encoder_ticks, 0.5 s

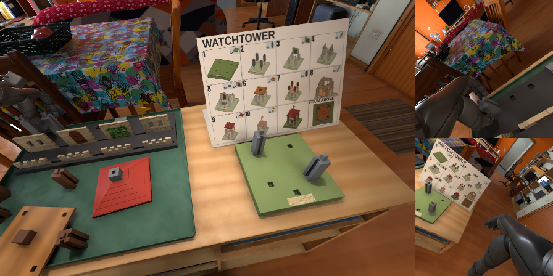R joints 147 81 -75 100 -79 104 -169, 429 -431 307, 0 0 -100, 98 22 0, 96, tips 15 -12 123, 21 106 124, 4 106 125, -13 107 122, -28 104 102. L joints 124 83 -96 81 78 -64 20, 565 598 83, 0 0 -100, -94 -34 0, 39, tips 15 -20 124, 24 -74 126, 6 -73 126, -10 -40 66, -21 -39 60. Torso joints 88. Base. Camera 249 17 421, 65 16 -74, 17 -98 -6
3720,2972,1200,3183,1144,3230,122,96,15,-12,123,21,106,124,4,106,125,-13,107,122,-28,104,102,3460,2990,953,2969,2941,1324,2270,39,15,-20,124,24,-74,126,6,-73,126,-10,-40,66,-21,-39,60,88,0,0,2048

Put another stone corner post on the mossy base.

3719,2972,1200,3183,1144,3230,122,96,15,-12,123,21,106,124,4,106,125,-13,107,122,-28,104,102,3459,2990,953,2969,2941,1325,2270,15,15,-30,124,24,-64,125,6,-63,125,-10,-41,66,-21,-39,59,88,0,0,2048
